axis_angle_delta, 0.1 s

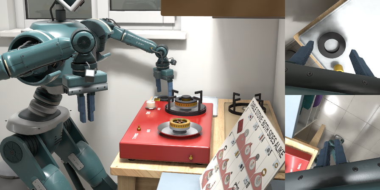R 328 -403 237, 1 0 -100, -65 -76 0, 12. L 237 621 48, 5 8 -100, 80 -59 -1, 85. Base. Camera 856 -1412 602, -33 91 -26, 94 34 -1

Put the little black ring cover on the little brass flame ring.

left position: -0.1 -0.1 -2.0; rotation: 0.58 -0.81 -0.12 0.1
base: 0.0 0.0 0.0
